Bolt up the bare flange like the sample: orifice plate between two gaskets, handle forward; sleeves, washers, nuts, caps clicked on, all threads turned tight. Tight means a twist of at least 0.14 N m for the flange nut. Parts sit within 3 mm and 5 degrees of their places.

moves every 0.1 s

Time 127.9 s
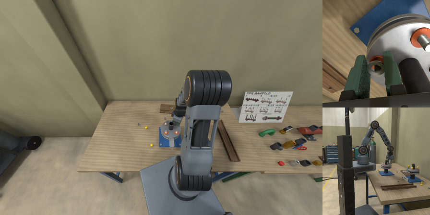C547 R528658358499600500456500410022e527541307 E479548

R499497500
R497493501
R493490503
R491491505
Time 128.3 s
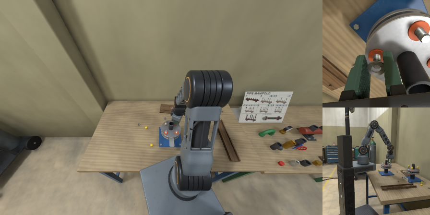C547 R526655359500600500456500410022e527540305 E479548

R494494504
hold
hold
hold
R499502500500500500490
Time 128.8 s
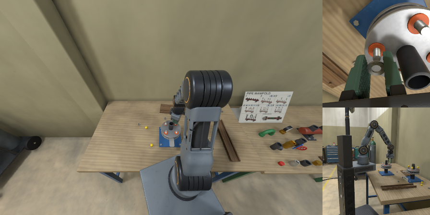C547 R525654360500600500456500410022e526540304 E479548

R499504499
R500505499500500499500
R500506500
R500506500
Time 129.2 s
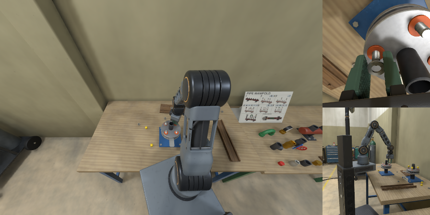C547 R525656360500600500456500410022e526541306 E479548

R500506500
R500506500
R500506500500504500500
R500500500500500500500
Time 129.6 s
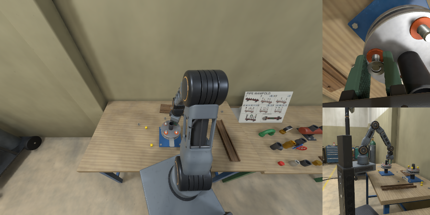C547 R525658360500600500454500411021e526542308 E479548

hold
hold
hold
hold
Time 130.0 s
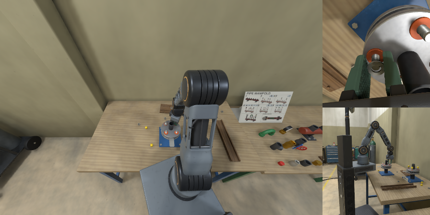C547 R525658359500600500456500410021e526541307 E479548

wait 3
R500500501
R500502501
R500503500
R500506500500505500500
R500506500500511500500
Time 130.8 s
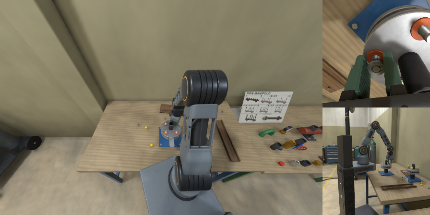C547 R525659360500600500453500412021e526542308 E479548

R500506500500514500500
R500505500500514500500
R500503500500509500500
hold
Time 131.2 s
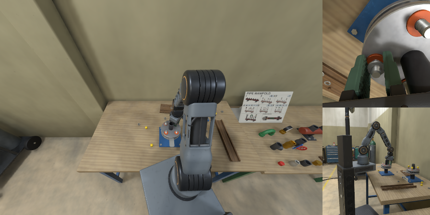C547 R525661360500600500438500421021e526543310 E479548

R500500500
hold
R500500500500500500510
R500500500500500500507
hold
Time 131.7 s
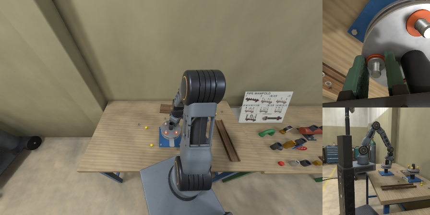C547 R525661360500600500438500422025e526543310 E479548

hold
R500499500
R500489501500501500500
R500477503500503500500
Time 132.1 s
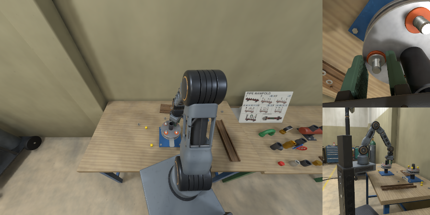C547 R525658360500600500437500422028e526542309 E479548

R500471516500506500500
R500473532500509500500
R500488547499511500500
R500506555499511500500
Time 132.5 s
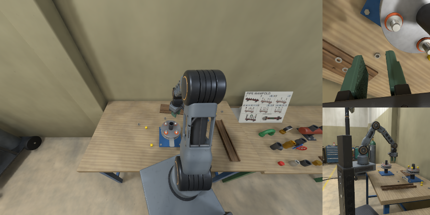C547 R525650375500600499427500431028e526542310 E479548

R500520557500512500500
R500526556501512500500
R500529554501512500500
R499530554500511500500
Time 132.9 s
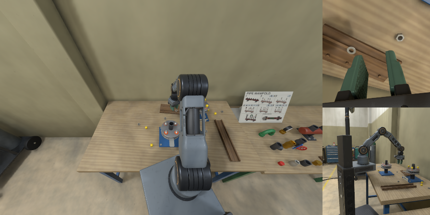C547 R525660398500600499416500445028e526557329 E479548

R499531554501511500500
R500532553501512500500
R500533548501511500500
R500534541501510500500
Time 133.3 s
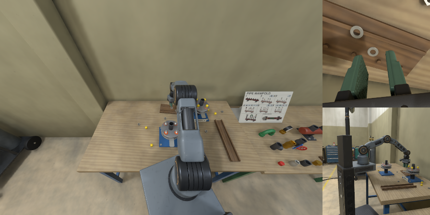C547 R525673419500600499409500459028e526580344 E479548

R499529528501507500500
R499522515501505500500
R500514506501503500500
R500509502
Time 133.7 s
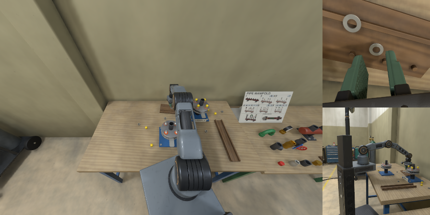C547 R525681425500600500406500466028e526595349 E479548

R500504501
hold
hold
R500509500500500500505
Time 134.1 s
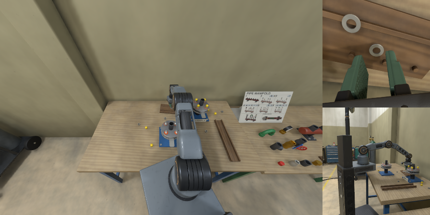C547 R525682426500600500406500466028e526595350 E479548

R500517500
R500519500
R500515500
R500510500
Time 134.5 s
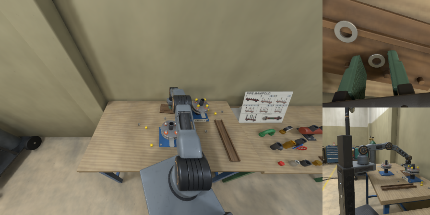C547 R525690426500600500406500466033e526600351 E479548

R500506500
R500502500
hold
R500500500
hold
R500500500500500500467
hold
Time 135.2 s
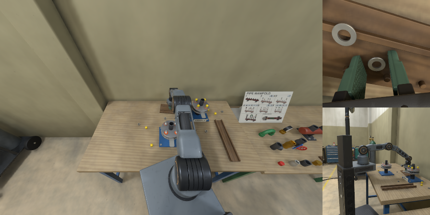C547 R525691426500600500406500466033e526602351 E479548

hold
hold
hold
hold
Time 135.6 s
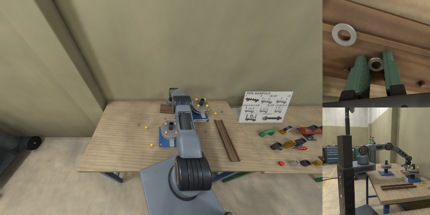C547 R525691426500600500406500466021e526602351 E479548

hold
hold
R500487500
R500472497
R500461485500499500500
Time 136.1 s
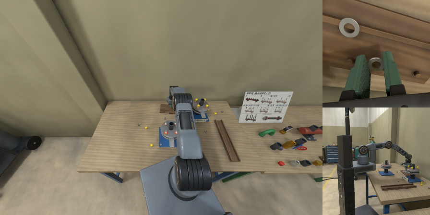C547 R525685425500600500406500466021e526597350 E479548

R500458471500498500500
R500459459499497500500
R500462451499497500500
R500466447499497500500
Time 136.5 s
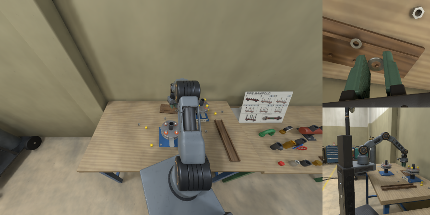C547 R525667407500600501408500462021e526571340 E479548

R500467446499497500500
R500468445499497500500
R500469445499497500500
R500469445499497500500
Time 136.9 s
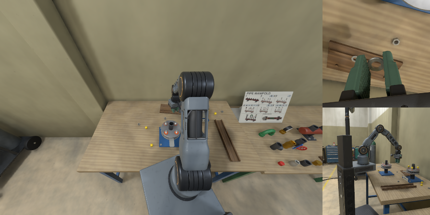C547 R525655387500600501409500458021e526551322 E479548

R500469446499497500500
R500469446499497500500
R500471445499497500500
R500478442499497500500
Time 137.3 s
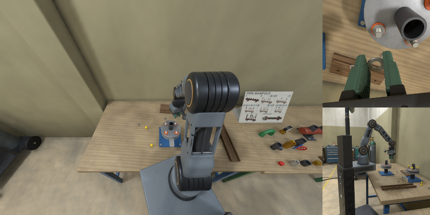C547 R525641361500600501411500454021e526538299 E479548

R501489442499497500500
R501510453499497500500
R500528466499498500500
R500530482499499500500
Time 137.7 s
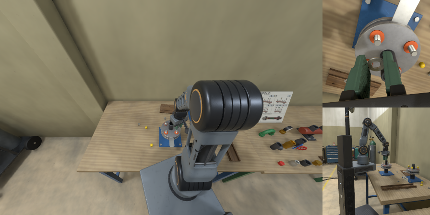C547 R525647343500600500413500451021e526534285 E479548

R500522493500499500500
R500513498
R500508500
hold
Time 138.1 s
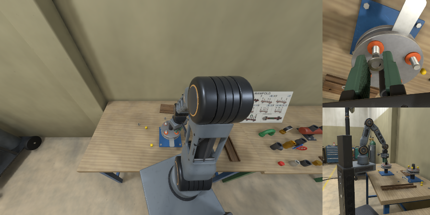C547 R525652342500600500413500450021e526535290 E479548

hold
hold
R500504500
R500507500
R500508500
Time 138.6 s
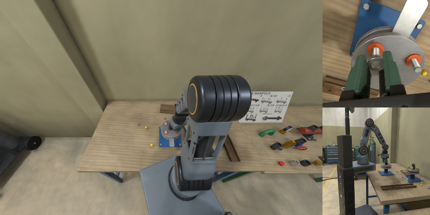C547 R525654342500600500413500450021e526536292 E479548

R500505500
R500503500
hold
hold
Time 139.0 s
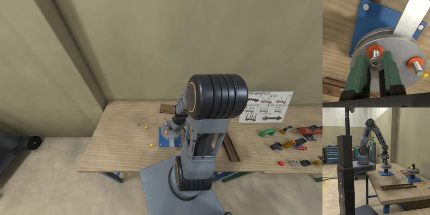C547 R525655342500600500413500450021e526536293 E479548

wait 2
R501501500
hold
R500502500
R500503500
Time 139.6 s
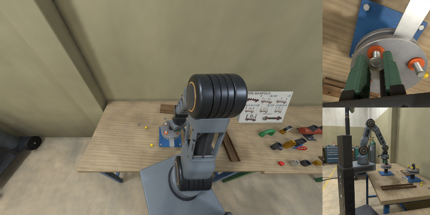C547 R525656342500600500413500450021e526536294 E479548

R500504500
R500504500
R500505500
R500505500
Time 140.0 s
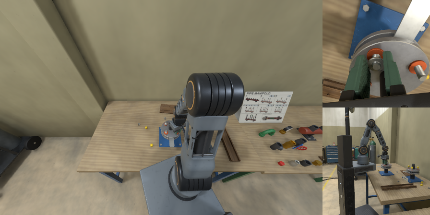C547 R525658342500600500413500450021e526537296 E479548

R500506500
R500506500
R500506500
R500505500
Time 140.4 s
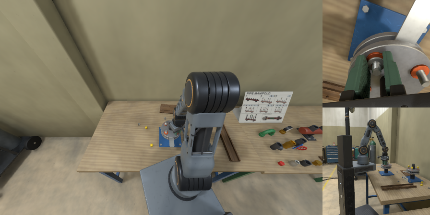C547 R525660342500600500413500450021e526538299 E479548

R500503500
hold
hold
R500500500500500500512
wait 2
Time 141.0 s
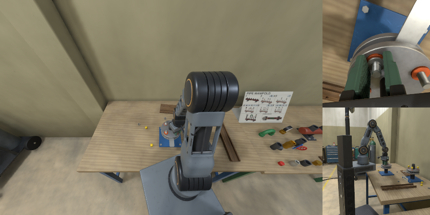C547 R525661342500600500413500450023e526538299 E479548

hold
hold
hold
R500499500
R500490500500498500500
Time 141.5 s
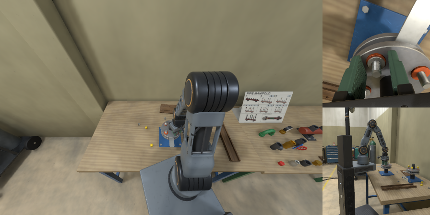C547 R525660342500600500413500450033e526538299 E479548

R500477500500496500500
R500462504500493500500
R501453510500489500500
R502460525500486500500
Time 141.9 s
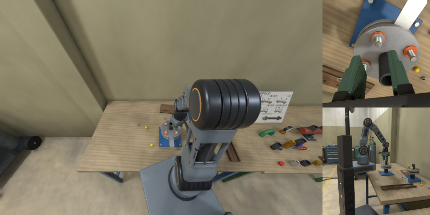C547 R525644345500600500421500439033e526535287 E479548

R503475542500485500500
R504495554499485500500
R505511557499485500500
R505522556500485500500
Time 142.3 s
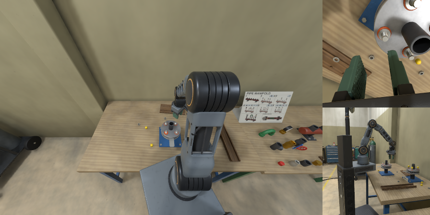C547 R527643367500600499436500423033e527538299 E479548

R504527555501485501500
R504529554501485501500
R505529554501485500500
R505529553501485500500
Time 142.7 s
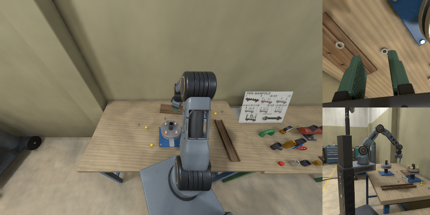C547 R529655390500600499454499411033e528550322 E479548

R504530553501485500500
R504533551501485500500
R504536549501485500500
R503538541501486500500
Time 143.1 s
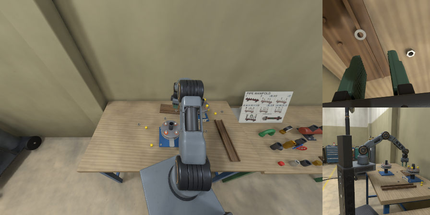C547 R531668411500600499474499403033e529569339 E479548

R502539532501488500500
R502533521501491500500
R501524510501493500500
R501514504501496500500
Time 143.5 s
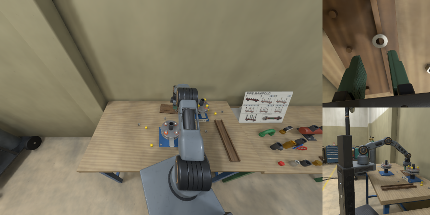C547 R531680418500600500487500401033e529585347 E479548

R500508501
R500504500
hold
R500500500500499500500
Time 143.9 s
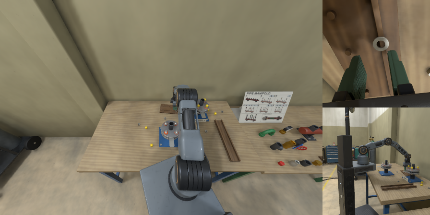C547 R531682418500600500487500401033e529587347 E479548

hold
hold
R505505496
R509511491
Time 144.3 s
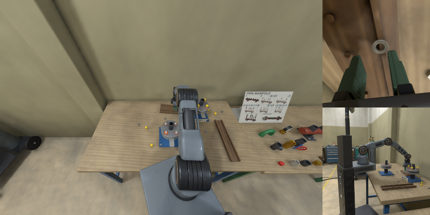C547 R533683417500600500488500401033e530587347 E479548

R509513492
R505512496
R501509498
R500506499
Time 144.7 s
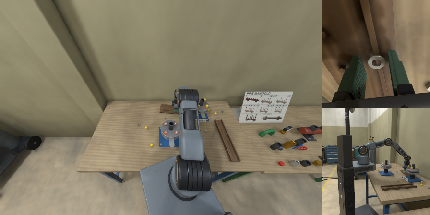C547 R534688415500600500488500401033e531588347 E479548

R500503500
hold
hold
hold
R500500500500500500467
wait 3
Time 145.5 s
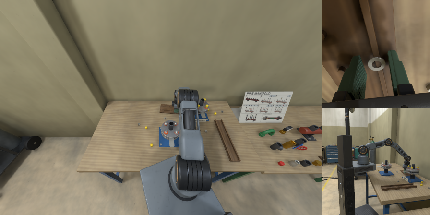C547 R534689416500600500488500401033e531589348 E479548

hold
hold
hold
hold
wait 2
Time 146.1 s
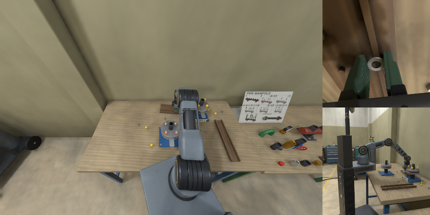C547 R534689416500600500488500401023e531589348 E479548

R500487500
R499472499500499500500
R497458493500494500500
R494451484500490500500
